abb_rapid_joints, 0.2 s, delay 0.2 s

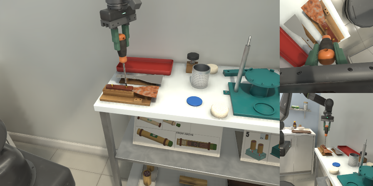R joints 6 28 82 0 70 104, 532 -113 219, 0 0 -100, -94 35 0, 31. Torso joints 489. Base. Camera -61 -446 492, 74 34 -58, 39 -92 -5
MoveAbsJ [5.9,28.0,81.8,0.2,70.1,104.3], vmax, fine, tool0;
g_MoveTo 30.9;
Set_torso [488.8];
Set_base [0.0,0.0,0.0];

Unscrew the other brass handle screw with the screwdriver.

MoveAbsJ [5.9,27.9,82.4,0.2,69.7,62.5], vmax, fine, tool0;
g_MoveTo 0.0;
Set_base [-0.2,0.0,0.0];
